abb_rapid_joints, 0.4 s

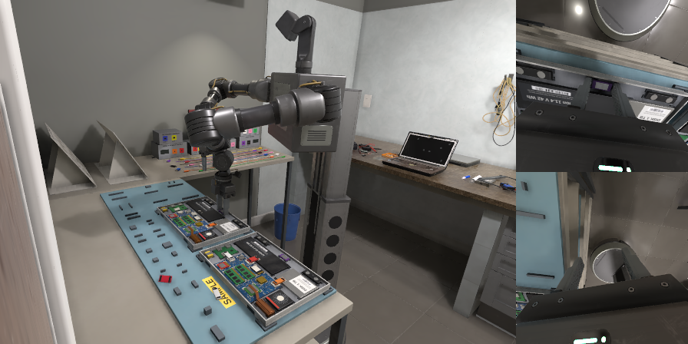R joints 90 53 -117 124 -67 -15 21, 389 -340 97, 0 0 -100, -68 -73 0, 70. L joints 79 2 -115 110 -71 -19 42, 360 46 37, 1 1 -100, -43 91 0, 39. Torso joints 824. Base. Camera 475 1141 570, -21 -92 -32, -98 21 5
T_ROB_R: MoveAbsJ [90.2,52.6,-117.3,124.0,-66.8,-14.6,21.3], vmax, fine, tool0;
T_ROB_R: g_MoveTo 69.7;
T_ROB_L: MoveAbsJ [79.0,2.0,-114.7,109.7,-70.7,-19.3,42.3], vmax, fine, tool0;
T_ROB_L: g_MoveTo 38.5;
Set_torso [824.3];
Set_base [0.0,0.0,0.0];

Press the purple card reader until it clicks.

T_ROB_L: MoveAbsJ [79.6,1.9,-114.3,110.5,-71.2,-18.9,43.1], vmax, fine, tool0;
T_ROB_L: g_MoveTo 35.7;
